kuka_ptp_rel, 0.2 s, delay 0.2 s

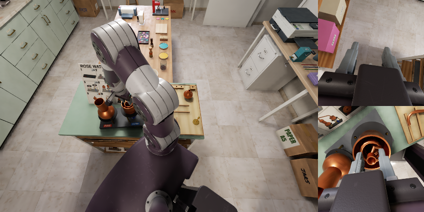R joints 14 10 38 108 -16 22 77, 365 -289 226, 2 -11 -99, -97 -22 1, 33. L joints 35 3 48 126 0 -42 1, 354 393 244, 58 40 -71, 58 -82 1, 52. Torso joints 838. Base. Head -55 60. Camera -20 -55 877, 28 -41 -86, -82 -57 0

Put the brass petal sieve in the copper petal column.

R: PTP_REL {A1 0.20, A2 -0.06, A3 -0.02, A4 0.09, A5 0.01, A6 -0.03, A7 -0.21}
